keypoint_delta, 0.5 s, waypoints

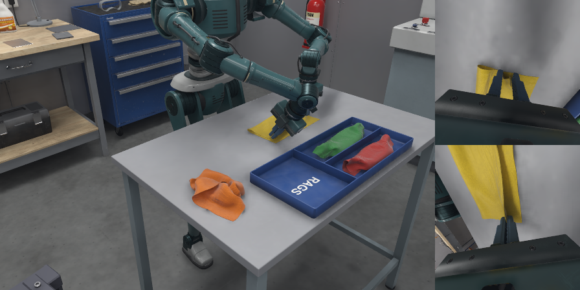R 183 640 1202, -40 83 40, 59 56 -58, 2. L 326 648 1404, -2 100 1, 68 2 -74, 21. Base. Camera 665, -1 49 87, 100 2 0

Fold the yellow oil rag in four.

R500500500503502498497497503 L507500494511501488489500512 B500500500
